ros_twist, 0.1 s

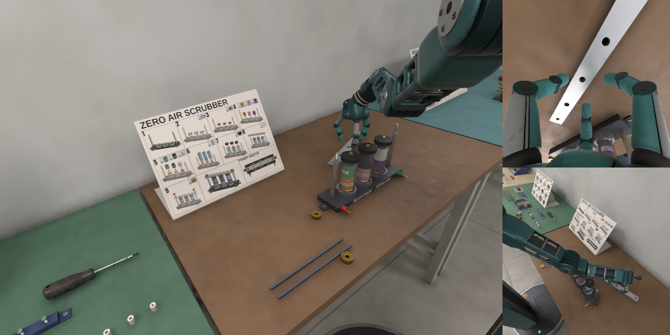R 517 -373 846, 0 0 -100, -95 -30 0, 63, tips 0 -40 152, 35 20 152, -34 20 152. Base. Camera -55 435 1336, 72 -44 -53, -56 -83 -8

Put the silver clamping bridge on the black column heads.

twist: {linear: {x: -0.001, y: -0.001, z: -0.084}, angular: {x: 0.00, y: 0.00, z: 0.00}}
gripper: {position: 0.063}
thumb: {thumb_x: 0.000, thumb_y: 0.000, thumb_z: 0.000}
index: {index_x: 0.000, index_y: 0.000, index_z: 0.000}
middle: {middle_x: 0.000, middle_y: 0.000, middle_z: 0.000}
cmd_vel: {linear: {x: 0.000, y: 0.000}, angular: {z: 0.00}}
